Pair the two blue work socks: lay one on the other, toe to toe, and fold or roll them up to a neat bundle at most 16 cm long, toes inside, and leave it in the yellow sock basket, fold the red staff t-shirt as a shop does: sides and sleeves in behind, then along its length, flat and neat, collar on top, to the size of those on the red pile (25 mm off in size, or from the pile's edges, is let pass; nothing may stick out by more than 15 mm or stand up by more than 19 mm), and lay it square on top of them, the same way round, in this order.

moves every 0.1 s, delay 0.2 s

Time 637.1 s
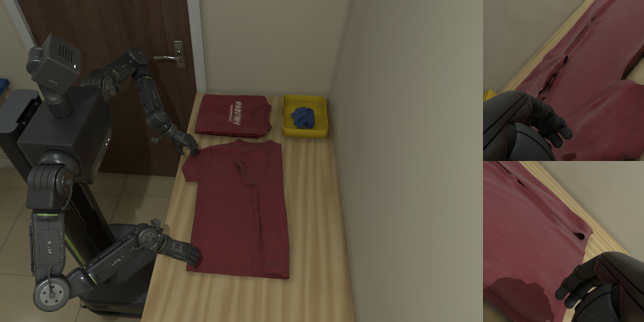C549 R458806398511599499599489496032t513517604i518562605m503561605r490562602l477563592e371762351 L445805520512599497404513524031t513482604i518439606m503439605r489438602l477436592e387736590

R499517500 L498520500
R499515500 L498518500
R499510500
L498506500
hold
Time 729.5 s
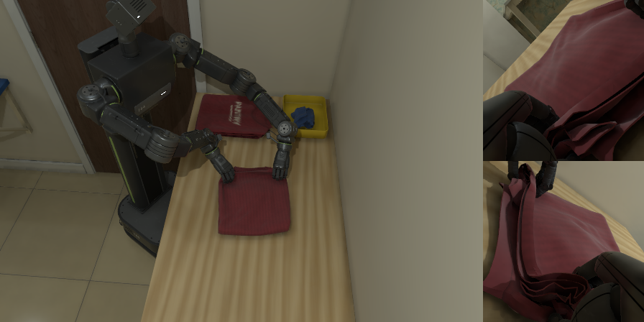C549 R490813495508599493575490434008t513535601i517554604m503556604r490555602l477557592e438727461 L541813499497599488524512596009t515466601i517445604m503444604r490445602l477444592e504754579

Rt501505499i500493499r500496500 Lt499496499i500507499m500503500
R501503498t500502500i500495500m500498501r500496500l500497500 Lt498499500i500505499r500503500l500502500
Rt500499501i500497500m500499501 L500503499t498501501i500504500r500504500l500502500
Rt500499501i500498500r500497500l500498500 Lt498502501i500503500m500501501l500502500
Rt500499501i500499500r500497500l500498500 Lt498502501i500501500r500503499
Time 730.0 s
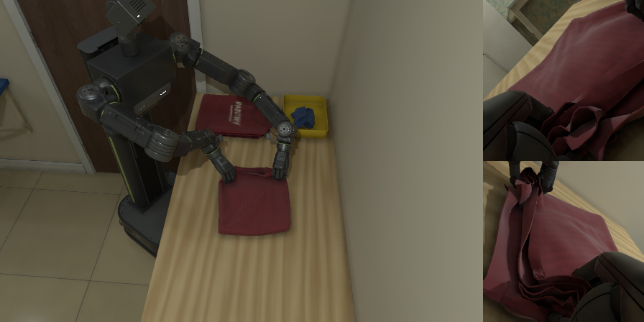C549 R490813495508599493575489435008t513532602i518551604m503553604r489551603l477552592e438727461 L541813498496599486524514596009t515468602i517447604m503447604r489448603l477448592e504754579

Rt500499501i500500501 Lt498502501r500503499l500501500
Ll500501500
Rr500497499l500499500 Lt498501500
Rm500500501l500498500 Lt498501500
Rt500501500
Li500499501m500499501
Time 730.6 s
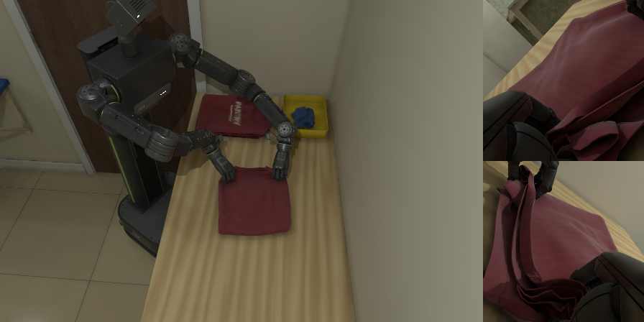C549 R491813495508599493575489435011t513528604i518550605m503552604r489549603l477550592e438727461 L541813498496599486524514596012t514472604i517448604m503448604r489450602l477450592e504754578

Rt500501500r500498500
Lt499501501
hold
Lt499500500
Lr500502500l500501500
Li501500500
hold
Lr500502499
hold
Rt501505499i500499500m500499501 Lt499495499i499501500m500501500
R499504499500499500500t501514495i500494498m500497499 L499503500500500500500t500485496i499506498m500503499
Rt503524490i499489496m500494498r501498499l500499500 L499503499499500500500t501476491i499511496m500505498
R500504499500498500500t504527486i499486494m500493497 Lt502473488i499514495m500507498
